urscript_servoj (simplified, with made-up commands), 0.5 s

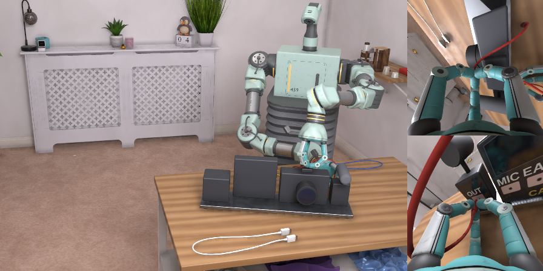R joints 46 2 -80 84 -20 -58 -110, 599 177 54, 88 47 -10, 14 -46 -88, 7, tips 0 -10 146, 10 6 145, -10 7 145. L joints 90 10 -80 55 -139 99 -141, 709 76 161, 34 -3 -94, -85 -43 -30, 0, tips 0 6 133, 7 -5 133, -7 -5 134. Torso joints 248. Base. Camera 2249 135 854, -90 -25 -36, -27 96 2
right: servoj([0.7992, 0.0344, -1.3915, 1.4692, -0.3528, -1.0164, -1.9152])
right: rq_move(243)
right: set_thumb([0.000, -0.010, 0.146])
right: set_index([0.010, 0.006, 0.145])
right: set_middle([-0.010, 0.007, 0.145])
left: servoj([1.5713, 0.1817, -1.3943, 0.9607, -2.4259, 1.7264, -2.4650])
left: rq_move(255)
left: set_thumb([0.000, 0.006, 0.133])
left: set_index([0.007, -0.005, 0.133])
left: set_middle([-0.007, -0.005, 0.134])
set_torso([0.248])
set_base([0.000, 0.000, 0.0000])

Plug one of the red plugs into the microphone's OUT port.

right: servoj([0.8038, 0.0315, -1.3908, 1.4582, -0.3543, -1.0106, -1.9133])
right: rq_move(255)
right: set_thumb([0.000, 0.004, 0.137])
right: set_index([-0.007, -0.003, 0.134])
right: set_middle([0.007, -0.004, 0.135])
left: servoj([1.5703, 0.1771, -1.3943, 0.9556, -2.4260, 1.7247, -2.4647])
left: rq_move(233)
left: set_thumb([0.000, -0.010, 0.119])
left: set_index([-0.015, 0.008, 0.111])
left: set_middle([0.014, 0.008, 0.111])
set_base([0.000, 0.000, 0.0003])
